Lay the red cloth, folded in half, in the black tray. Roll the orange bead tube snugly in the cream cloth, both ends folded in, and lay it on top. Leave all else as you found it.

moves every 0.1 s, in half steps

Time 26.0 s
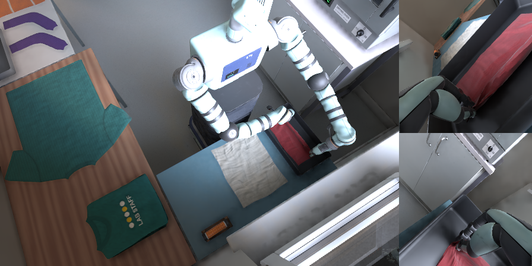C570 R608809380500600500586500550000t511532604i518538604m503539605e522752341 L638809329500600500586500550000t512469605i518458605m504458605e631748403

hold
hold
R498498501
L496494500
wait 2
L496496502
hold
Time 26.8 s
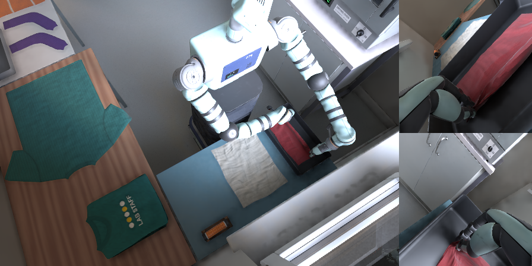C570 R608809380500600500586500550000t511532604i518538604m503539605e522752341 L638809329500600500586500550000t512469605i518458605m504458605e631748403

hold
R496496502t507536479i496478486m502487493 Lt506461476i496526484m501511493
R496494502t504519493i499495498m500503500 L496494502t503477489i498511494m500499498
R498494501t501483503i501527505m500532504 L496492502t501509500i500484502m500477502
Rt501459500i502544502m499546501 Lt501530500i500468501m500467501
R498496501t503454498i500548498m501540499 L498494501t502536499i501464499m501471500
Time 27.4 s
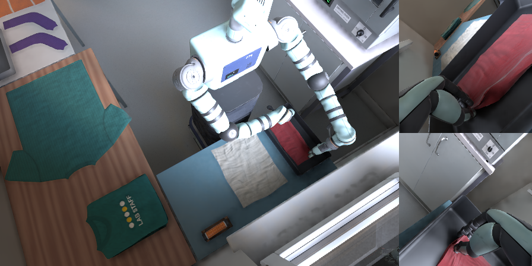C570 R608809380500600500586500550031t512519607i519560609m502566609e522752341 L638808329500600500586500550020t512475605i517445607m503440606e631748403

R496494502t501469496i498530495m501521497 L496492502t501526499i500475498m500481499
R496484500t500488497i498512496m501510497 L496484500t500510499i500490498m500492499
R495474498 L494474501t500502500
R492458497 L490456498
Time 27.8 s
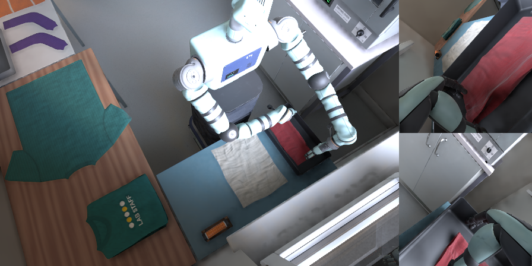C570 R608806380500600500586500550081t513490603i518587605m503588606e522751339 L638806329500600500586500550066t513500605i518421605m503422605e632747404

R486440494 L489440496
R474428488 L484428494
R464422480 L476424492
R452430465500506500500 L467432496500494500500
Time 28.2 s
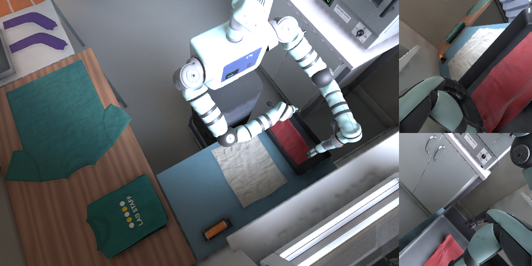C570 R603791377501600500587500550081t512489603i517586605m503589605e519745331 L634791327500600500586500550066t513500605i518421605m503421605e636745406

R442444453501514502500 L460446504500486500500
R433462439501522502500 L451468514501476502500
R429480430500528500500 L445486524501468502500
R426490425500532500500e408502466 L441496529500464500500
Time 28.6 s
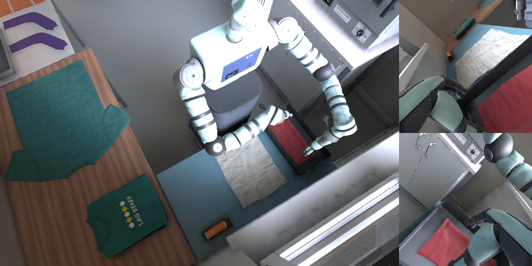C570 R590783364501600500593499536081t512489603i517586605m503590605e504742320 L625784330501600500576499565066t513500605i518421605m503421605e639747415

R427492422501534502500e407500474 L439500529500464500500
R426492420501534502500e406496476 L437500530499464503500
R426494420499534503500 L438500532499462503500
R426494420498534501500 L441500530500462500500
